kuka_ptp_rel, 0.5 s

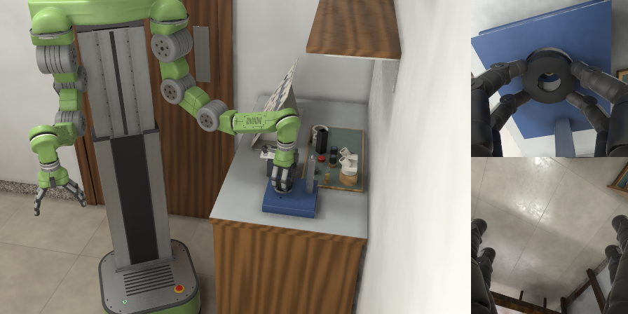R joints 14 -40 71 86 110 159 6, 372 -268 123, 0 0 -100, 0 100 0, 126, tips 18 -74 147, 18 74 147, -18 74 147, -18 -74 147. L joints 41 5 46 57 128 137 42, 439 506 86, 1 0 -100, -71 71 -1, 42, tips 19 28 146, 18 -30 146, -18 -28 146, -18 27 146. Torso joints 838. Base. Camera 1807 -93 1155, -80 24 -54, 30 95 -1

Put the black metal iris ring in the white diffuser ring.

L: PTP_REL {A1 0.02, A2 0.36, A3 -2.05, A4 0.42, A5 1.62, A6 -2.32, A7 1.60}
L: GRIP(26.8)
